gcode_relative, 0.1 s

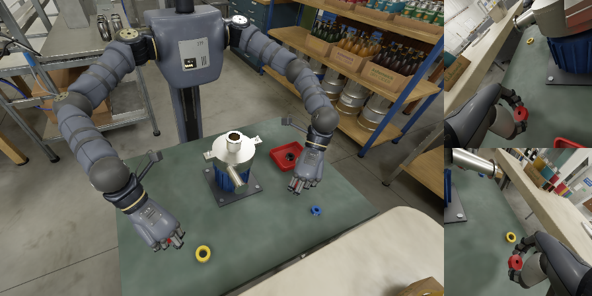R 695 -308 61, 1 0 -100, 86 50 0, 26, tips 15 24 124, 23 65 125, 6 66 125, -9 40 62, -21 39 56. L 704 99 38, 0 0 -100, -62 78 0, 25, tips 14 -25 124, 24 -66 126, 6 -65 125, -10 -40 60, -21 -40 55. Camera 939 -285 591, -63 32 -71, 44 90 1

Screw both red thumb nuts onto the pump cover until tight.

T1 G91 G1 X-6.3 Y9.8 Z10.7 A-0.1 B-0.1 C3.8 S11.0
T1 M100 (ring) -1.0 -0.1 -1.5
T2 G91 G1 X-1.3 Y-1.1 Z12.6 A0.0 B0.0 C3.5 S10.3
T2 M100 (ring) 0.0 -1.0 -1.0
T2 M100 (little) -0.6 0.2 -1.6
